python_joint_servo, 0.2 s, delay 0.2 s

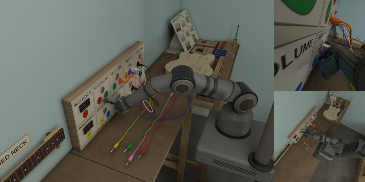R joints -32 62 -22 74 130 -50 -23, 634 10 34, 53 -17 -83, -3 -98 18, 2, tips 10 28 89, 15 47 92, 6 38 52. Torso joints 588. Base. Camera 75 902 797, 38 -76 -53, -90 -43 -2
arm.servo_j([-0.552, 1.081, -0.392, 1.292, 2.271, -0.870, -0.401])
arm.gripper.move(0.002)
arm.move_thumb(0.010, 0.028, 0.089)
arm.move_index(0.015, 0.047, 0.092)
arm.move_middle(0.006, 0.038, 0.052)
torso.move(0.588)
base.move(0.000, 0.000, 0.000)

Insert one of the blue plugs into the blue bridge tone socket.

arm.servo_j([-0.525, 1.114, -0.380, 1.227, 2.278, -0.879, -0.434])
arm.gripper.move(0.000)
arm.move_thumb(0.018, 0.052, 0.074)
arm.move_index(0.021, 0.024, 0.073)
arm.move_middle(0.006, 0.037, 0.053)
